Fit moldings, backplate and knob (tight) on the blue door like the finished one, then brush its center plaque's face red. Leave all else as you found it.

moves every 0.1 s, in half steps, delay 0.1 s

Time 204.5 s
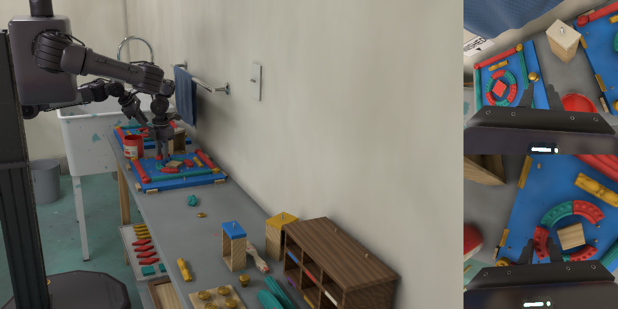C520 R425664700500600500580500440028e429569631 L399644750546582533508534406028e289612701

R499498496 L499498496
R501498494
hold
hold
hold
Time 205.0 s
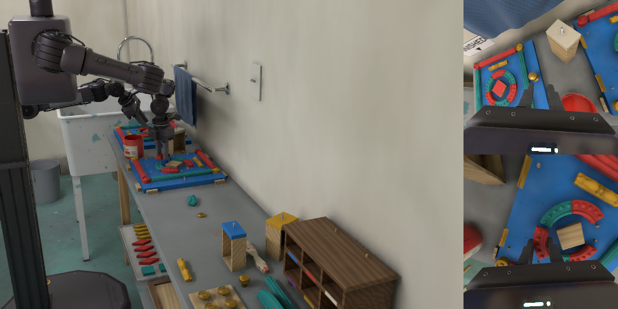C520 R425664699500600500580500440028e430569631 L399644750546582533508533406028e289611702

R500510498500498500500
R501520496
R501516494
R503508493
R503504495
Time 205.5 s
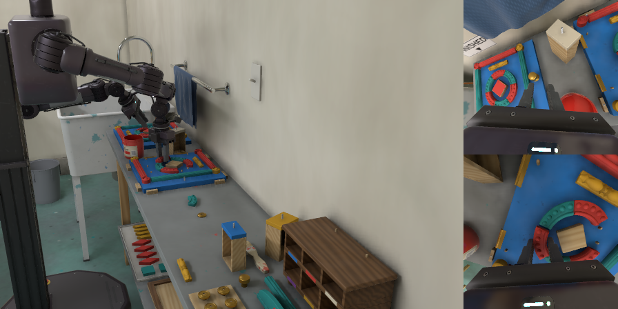C520 R426667699500600500581500441028e429571631 L399644750546582533508533406028e289611702

R501504496
R500508498
R500512498
R498508498
hold
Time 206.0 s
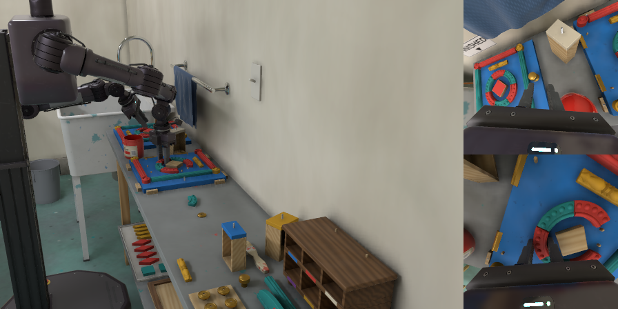C520 R426670699500600500581500441028e428572631 L399644750546582533508533406028e289611702

hold
Le501500520
Le494494543
Le494490553
L500498498e496488557
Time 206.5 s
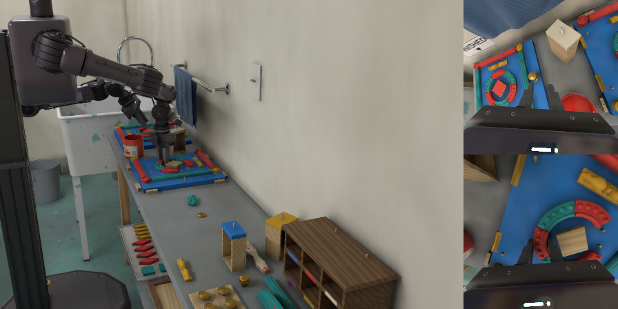C520 R426670699500600500581500441028e428572631 L399644750546582533508534406028e288611707

Le499486559
Le501482561
Le503478562
Le506476566
Le508472570
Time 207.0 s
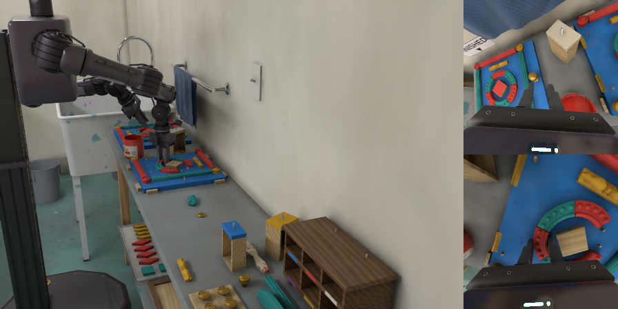C520 R426670699500600500581500441028e428572631 L399643750546582533508534406028e286603728

Le513466571
Le515458573
Le519452572
Le523448571
Le528444567
